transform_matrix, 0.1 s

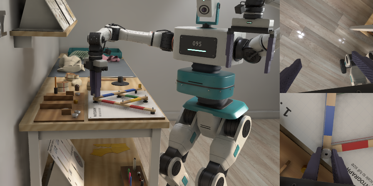R 499 -329 57, 0 0 -100, 11 99 0, 25. L 426 370 273, 0 0 -100, 0 -100 0, 128. Base. Camera 1542 821 452, -74 -62 -24, -65 76 3
right matrix: -0.994 0.113 0.000 0.499 0.113 0.994 0.002 -0.329 0.000 0.002 -1.000 0.057; gripper: 0.025
left matrix: 1.000 0.002 0.001 0.426 0.002 -1.000 0.000 0.370 0.001 0.000 -1.000 0.273; gripper: 0.128
base: 0.000 0.000 0.000

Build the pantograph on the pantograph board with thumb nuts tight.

right matrix: -0.844 0.537 0.001 0.499 0.537 0.844 0.002 -0.329 0.000 0.002 -1.000 0.058; gripper: 0.000
left matrix: 1.000 0.002 0.001 0.426 0.002 -1.000 -0.001 0.370 0.001 0.001 -1.000 0.273
